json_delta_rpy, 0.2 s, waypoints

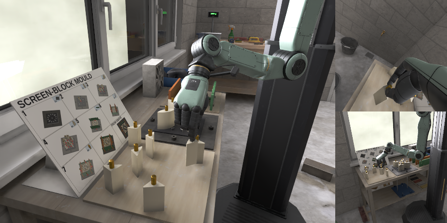R 486 -184 151, 4 1 -100, 99 13 4, 0, tips 19 42 148, 23 68 150, 8 54 76, -13 50 68. Base. Camera 1012 54 466, -78 -48 -40, -53 84 2

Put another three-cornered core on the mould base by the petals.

{"arm": {"position": {"x": -0.9, "y": -1.2, "z": 46.9}, "rotation": {"roll": 0.1, "pitch": 0.2, "yaw": 0.1}, "grip": 0.01, "thumb": {"thumb_x": 2.3, "thumb_y": 15.9, "thumb_z": -5.4}, "index": {"index_x": 2.1, "index_y": -16.8, "index_z": -6.3}, "middle": {"middle_x": 0.0, "middle_y": 0.0, "middle_z": -0.2}, "ring": {"ring_x": 0.0, "ring_y": 1.9, "ring_z": -0.7}}, "base": {"forward": 0.1, "left": 0.0, "turn_left": 0.0}}
